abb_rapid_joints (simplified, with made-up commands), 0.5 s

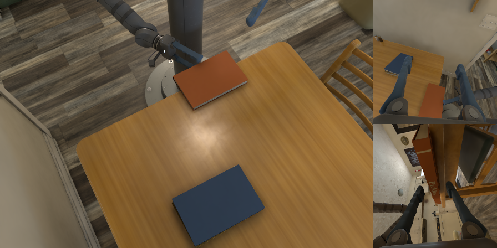R joints -33 22 -30 107 -20 27 96, 296 -23 755, 74 67 0, 0 0 -100, 62. L joints 51 43 -30 140 -127 78 -6, 428 26 1182, 40 -83 -40, -90 -43 0, 124. Camera 994 -210 1806, -40 7 -91, 24 97 -3
T_ROB_R: MoveAbsJ [-33.1,22.3,-30.0,106.6,-20.3,26.9,95.7], v10, fine, tool0;
T_ROB_R: g_MoveTo 62.5;
T_ROB_L: MoveAbsJ [51.4,43.1,-29.9,140.4,-127.0,78.4,-5.8], v10, fine, tool0;
T_ROB_L: g_MoveTo 124.0;

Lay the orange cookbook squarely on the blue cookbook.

T_ROB_R: MoveAbsJ [-27.5,21.5,-31.7,104.6,-18.9,23.6,98.1], v80, fine, tool0;
